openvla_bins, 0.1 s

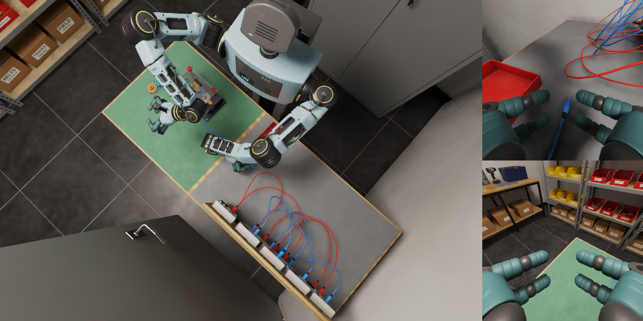R -355 -171 1105, -88 2 47, 6 -99 15, 32, tips 19 -24 109, 19 24 109, -19 24 109, -19 -24 109. L 46 10 1325, 82 40 42, -37 92 -14, 30, tips 19 24 110, 19 -23 110, -19 -24 111, -19 23 110. Base. Camera 2213, 0 -15 -99

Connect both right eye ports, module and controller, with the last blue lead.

128 128 128 128 128 128 73 128 128 128 128 128 128 128 128 128 128 128 128 128 128 128 128 128 128 73 128 128 128 128 128 128 128 129 127 128 128 128 128 128 128
